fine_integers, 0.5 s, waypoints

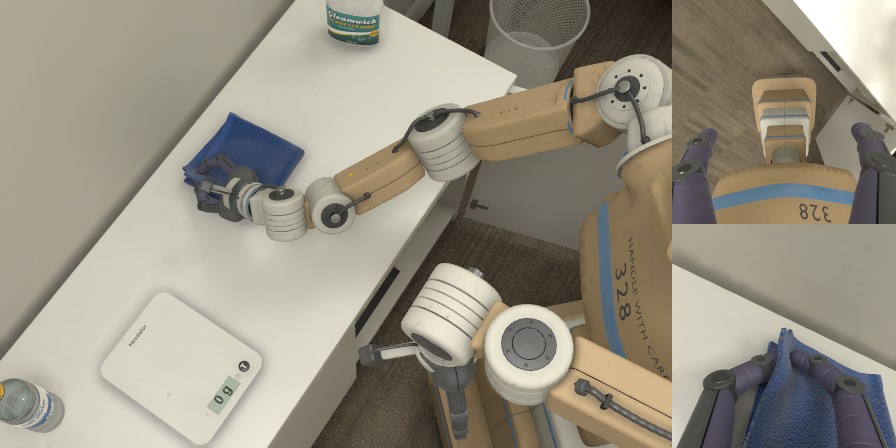R 644 -471 765, 57 -63 -52, -52 -77 37, 3, tips 0 -7 145, 0 12 146. L 362 -8 1111, -7 0 -100, 0 -100 0, 126, tips 0 75 146, 0 -74 147. Camera 490 146 1996, -5 -37 -93, -98 20 -3
64425,-47075,76464,22804,-4485,10435,298,0,-747,14464,0,1211,14576,36162,-773,111105,-31370,-1,1107,12610,0,7457,14601,0,-7407,14654

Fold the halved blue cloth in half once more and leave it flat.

64399,-47091,76482,22801,-4476,10427,5594,0,-3650,14596,0,3579,14680,36171,-764,111105,-31370,-1,1102,12610,0,7457,14601,0,-7407,14654
